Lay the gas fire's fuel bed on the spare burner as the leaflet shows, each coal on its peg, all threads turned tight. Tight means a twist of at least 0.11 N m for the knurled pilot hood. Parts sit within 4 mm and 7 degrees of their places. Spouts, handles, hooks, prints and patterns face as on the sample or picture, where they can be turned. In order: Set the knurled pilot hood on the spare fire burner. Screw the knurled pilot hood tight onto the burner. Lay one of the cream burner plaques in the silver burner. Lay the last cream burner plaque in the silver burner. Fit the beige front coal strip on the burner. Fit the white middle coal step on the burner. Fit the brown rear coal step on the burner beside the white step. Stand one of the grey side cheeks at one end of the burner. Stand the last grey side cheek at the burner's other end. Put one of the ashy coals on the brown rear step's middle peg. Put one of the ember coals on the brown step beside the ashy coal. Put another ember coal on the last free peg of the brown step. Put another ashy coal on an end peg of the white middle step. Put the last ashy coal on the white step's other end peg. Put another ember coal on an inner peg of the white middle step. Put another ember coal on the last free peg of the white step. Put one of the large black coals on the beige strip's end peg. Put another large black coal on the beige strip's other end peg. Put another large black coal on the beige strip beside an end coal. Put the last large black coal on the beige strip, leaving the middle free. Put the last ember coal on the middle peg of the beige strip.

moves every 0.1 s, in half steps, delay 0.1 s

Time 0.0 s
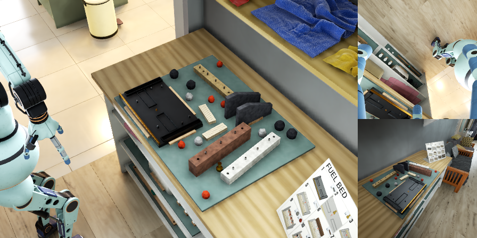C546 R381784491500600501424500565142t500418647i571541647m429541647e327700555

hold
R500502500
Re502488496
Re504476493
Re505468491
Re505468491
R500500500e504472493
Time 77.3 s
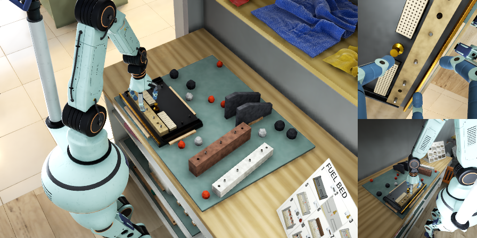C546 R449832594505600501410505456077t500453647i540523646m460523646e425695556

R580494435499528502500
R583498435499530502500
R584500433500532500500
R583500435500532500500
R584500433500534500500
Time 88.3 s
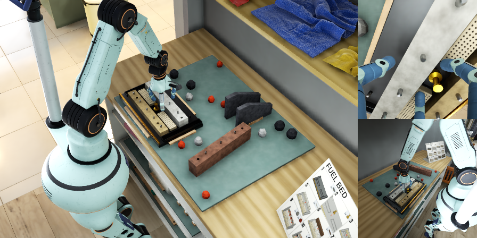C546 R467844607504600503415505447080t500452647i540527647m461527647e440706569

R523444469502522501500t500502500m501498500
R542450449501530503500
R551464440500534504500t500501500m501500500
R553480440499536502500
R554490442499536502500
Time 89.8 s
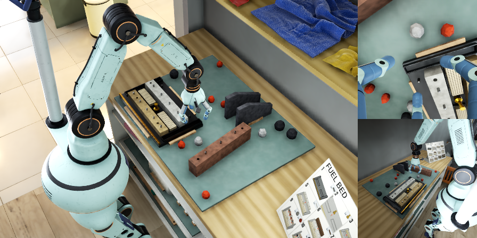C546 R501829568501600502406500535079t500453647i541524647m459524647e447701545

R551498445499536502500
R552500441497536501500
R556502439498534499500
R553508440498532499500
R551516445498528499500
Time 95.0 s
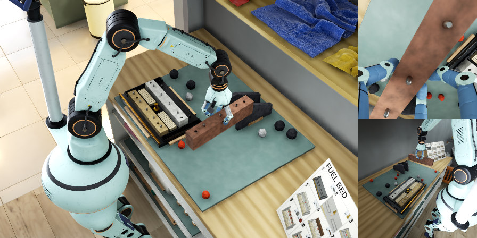C546 R522805545500600500440500580039t500461647i514516642m486516642e448700535

R457496584499542502500i492480492m508481493
R453510593499550502500
R453516593499554502500
R455516587499556502500
R454516586499558502500i493480492m507480492
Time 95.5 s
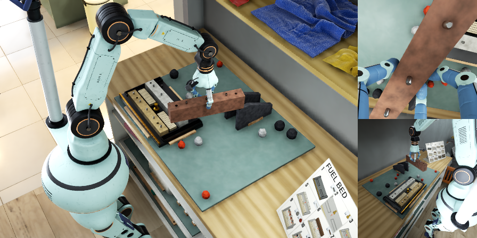C546 R510805568499600498478501598039t500461647i514516642m486516643e442697541

R453516588500560500500
R453516588500560500500
R456514585499558502500
R456514585499560502500
R455516589497560501500i494479492m506480492
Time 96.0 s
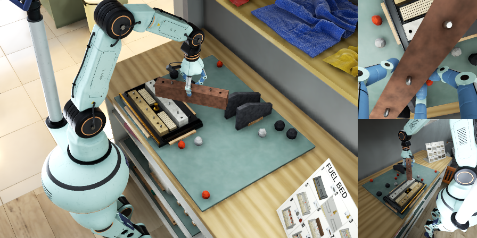C546 R498810592497600497534503594039t500461647i514516642m486516643e440699550

R454522586497556501500
R455530583500552500500
R462538575500548500500
R471546557500542500500t500531488i495479493m505480493
R480550539500532500500
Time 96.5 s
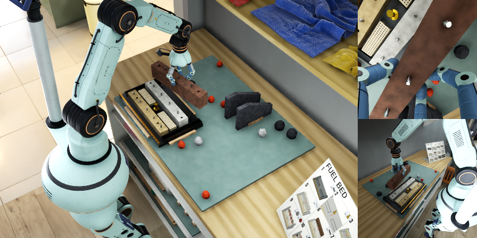C546 R486818614496600496575505566039t500460647i514516642m486516642e441704562

R489544521499522502500
R495536509500516500500
R499520502500508500500
Ri496479493m504480493
hold
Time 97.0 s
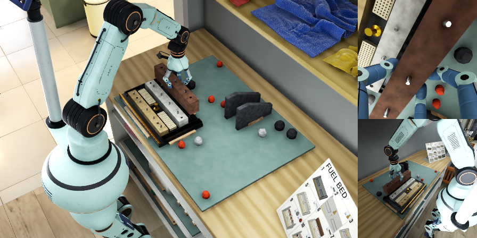C546 R484828618495600496584506554039t500460647i514516642m486516642e444709569

hold
R497512496
R495526497501502498500m503480494
R495532497
R496526498i497479493
R495520497
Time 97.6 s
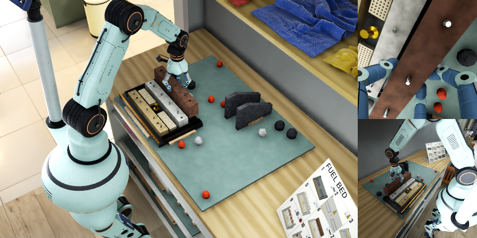C546 R483833618496600497585505553039t500460647i514515642m486515642e445710571

R495510497
R496508498i497479494m502479494
R498512499
R500516500
R500518500
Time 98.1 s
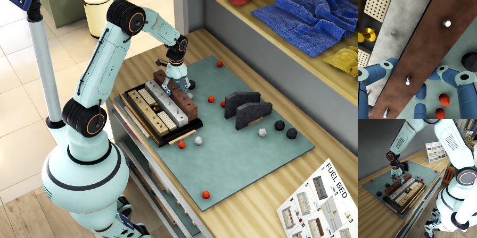C546 R482838617496600497585505553039t500460647i515515643m486515642e446712572

Ri498478494m501479495
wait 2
R500502500t500517496i498490498m501490498
R500500500t500501500i499500500m500500499
R500498500t500498500i502501500m498501500
Rt500496500i504502500m496502500
R501492498t500490500i518507502m483507503
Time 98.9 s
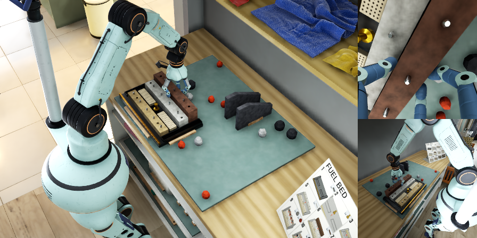C546 R482840617496600497585505553043t500457647i515516643m485516643e447713573

R501484498t500489499i525510503m475510503
R502464501500502500500t500495500i522507503m478507503
R506446501500508500500t500503500i512502502m488503502
R530432495498524499500t500507500m496499501
R556430488498542499500t500505500
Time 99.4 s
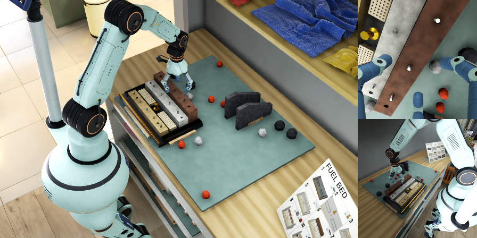C546 R483831617496600497587505549079t500450647i540524646m460524646e445710570

R579446482499554497500
R591468477499558497500
R594484474499560497500
R591492475499560497500
R590494478499560497500
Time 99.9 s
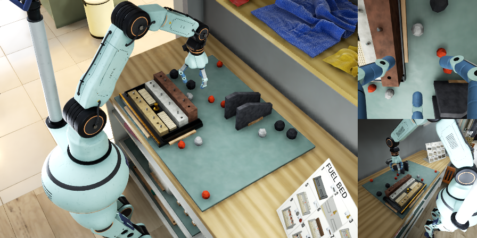C546 R506820612496600498600503498076t500454647i540523647m460523647e451710565

R590494478500560496500
R591496477500560496500
R589496476499558497500
R594498474501560498500
R596500475502558496500
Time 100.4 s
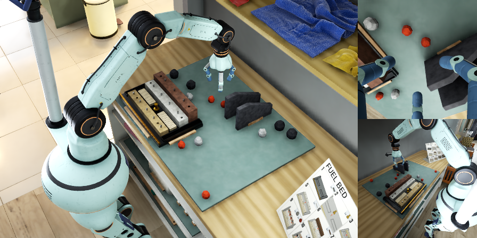C546 R531818605497600499583502444076t500454647i540523647m460523647e463720564

R588506477499550497500
R577512481499540497500
R554520487501528498500
R533524492501520498500
R515518497
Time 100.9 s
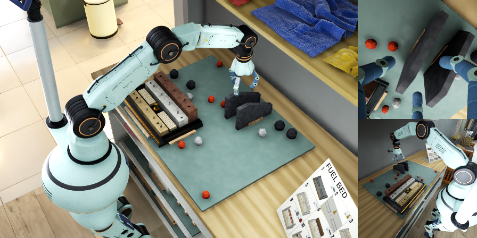C546 R551822600498600500555501417076t500454647i540523647m460523647e476735563

hold
hold
hold
R500510500t500506500i495497500m505497500
R500522500t500512500i490494500m510494500
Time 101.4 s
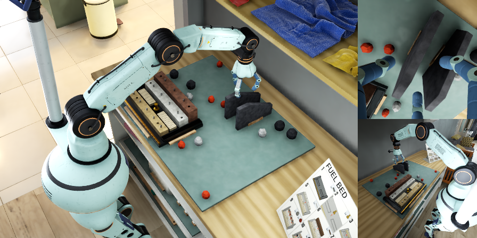C546 R552823600499600500553501415076t500454647i540523647m460523647e478737563

R500532500t500512500i490494500m510494500
R500538500t500505500i496498500m504498500
R499542502t500508498i490494497m510494497
R501538503t500504500i496497500m504498500
R500528500t500508498i490494497m510494497
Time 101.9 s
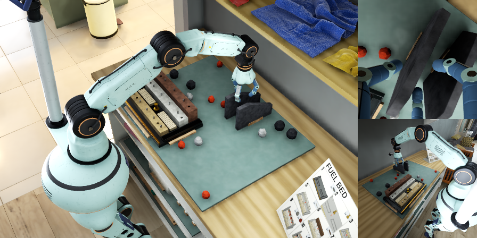C546 R552833600499600500553501415049t500467646i528516646m472516646e479740563

R500520500t500500501i500500501m500500501
R500508500
Rt500498501
hold
hold
Rt500506500i495497500m505497500
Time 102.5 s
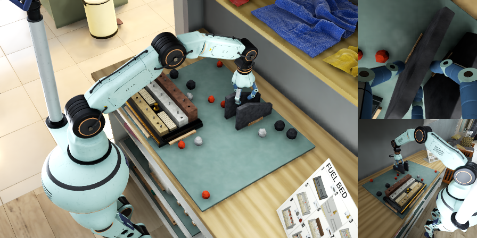C546 R552836600499600500553501415045t500469647i526515646m474515646e480742564

Rt500512500i490494500m510494500
Rt500512500i490494500m510494500
Rt500512500i490494500m510494500
Rt500502499i498499499m502499499
Rt500505496i494496496m505496496
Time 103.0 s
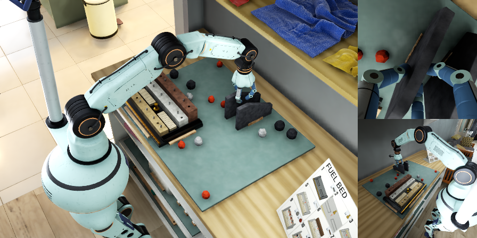C546 R552836600499600500553501415024t500480648i517511647m483511647e480742564

Rt500509494i490493493m510493493
Rt500511495i490492494m510492494
Ri490493495m510493495
Ri493493496m507493496
Rm505493497
